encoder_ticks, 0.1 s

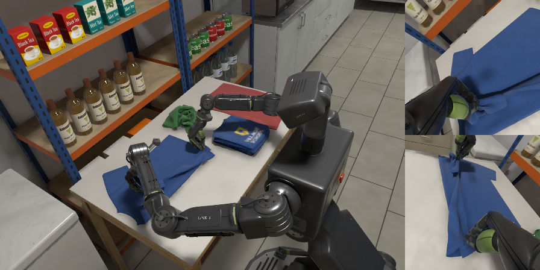R joints 71 31 -66 70 86 -75 -8, 562 -137 865, -32 -1 -95, 67 71 -23, 0, tips 16 42 125, 22 50 125, 6 51 126, -12 47 122, -27 49 110. L joints 72 28 -59 69 56 -88 33, 609 195 895, -31 0 -95, -95 -1 31, 0, tips 15 -41 124, 22 -48 125, 7 -50 126, -12 -47 122, -28 -49 109. Torso joints 374. Base. Camera -157 721 1872, 49 -59 -64, -82 -57 -10
2850,2403,1297,2841,3022,1195,1953,0,16,42,125,22,50,125,6,51,126,-12,47,122,-27,49,110,2866,2366,1375,2832,2682,1048,2424,0,15,-41,124,22,-48,125,7,-50,126,-12,-47,122,-28,-49,109,374,0,0,2048

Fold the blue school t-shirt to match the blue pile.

2852,2384,1297,2797,3026,1191,1929,0,20,78,106,18,29,116,5,40,119,-12,46,122,-27,49,110,2862,2336,1369,2761,2674,1082,2393,0,20,-75,106,19,-28,114,5,-38,120,-12,-48,122,-28,-49,109,374,0,0,2048
